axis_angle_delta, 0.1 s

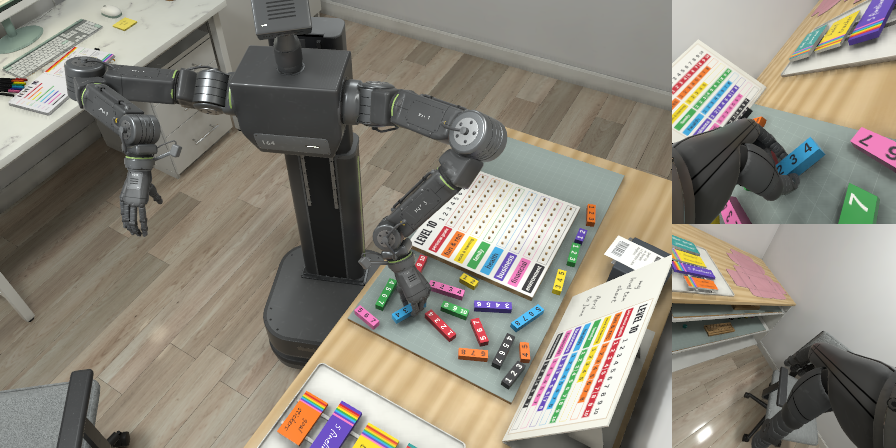R 421 -259 1083, 0 0 -100, 100 0 0, 81, tips 13 -10 103, 18 89 104, 3 90 105, -11 90 102, -24 88 86. L 428 343 859, 1 0 -100, -72 -70 0, 8, tips 13 -25 104, 13 -53 105, 5 -37 59, -8 -30 53, -18 -33 48. Base. Camera 1250 435 2099, -64 -19 -75, -21 97 -8

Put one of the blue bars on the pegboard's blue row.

right position: 0.0 0.0 0.0; rotation: -0.02 -1.00 -0.03 0.1; thumb: 0.0 0.0 0.0
left position: -0.7 0.5 3.0; rotation: 0.00 0.02 -1.00 3.5; gripper: 0.0; thumb: 0.0 -0.6 -0.2; index: 0.1 0.6 -0.2; middle: 0.0 0.0 0.0; ring: 0.0 0.0 0.0; little: 0.0 0.0 0.0
base: 0.0 0.0 0.0
